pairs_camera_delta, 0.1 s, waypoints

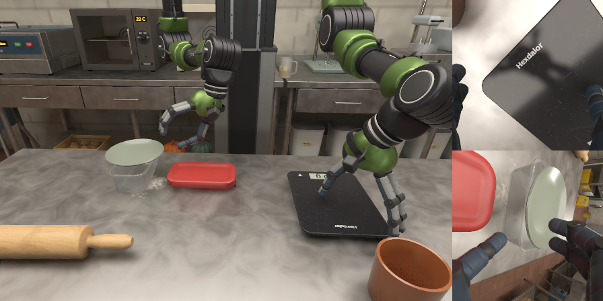R -134 -36 682, -73 68 3, -58 -60 -56, 46, tips 0 -32 146, 12 31 147, -12 31 147. L 251 109 517, -1 92 38, -60 -31 74, 126, tips 0 75 145, 12 -74 147, -12 -74 147. Camera 387, 0 -89 -46

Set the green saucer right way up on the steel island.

R: position x=-10 y=+11 z=+0 grip=-21 thumb thumb_x=+0 thumb_y=+12 thumb_z=+0 index index_x=+0 index_y=-12 index_z=+0 middle middle_x=+0 middle_y=-12 middle_z=+0 | L: rotation rx=-0.1 ry=+0.0 rz=+0.0
